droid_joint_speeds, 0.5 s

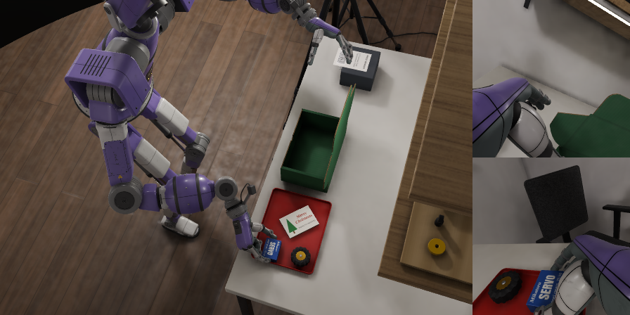R joints 31 38 -28 99 -19 -72 142, 543 -351 26, 74 4 -67, 6 -100 0, 37, tips 15 11 124, 15 83 125, 7 44 65, -10 41 57. L joints 39 49 -10 110 62 -45 62, 561 208 236, 29 -81 -50, -94 -34 0, 96, tips 15 12 123, 21 -106 124, 4 -106 125, -13 -107 122. Torso joints 459. Base. Camera 786 -908 1654, -24 44 -87, 94 34 -9

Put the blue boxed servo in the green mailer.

[0.03, 0.07, 0.05, 0.22, 0.13, -0.15, -0.14, 0.77, 0.000, 0.000, 0.000, 0.000, 0.000, 0.000, 0.000, 0.002, -0.003, 0.000, 0.000, 0.000, 0.00, 0.00, 0.00, 0.00, 0.00, 0.00, 0.00, 0.00, 0.000, 0.000, 0.000, 0.000, 0.000, 0.000, 0.000, 0.000, 0.000, 0.000, 0.000, 0.000, -0.001, 0.000, 0.000, 0.000]
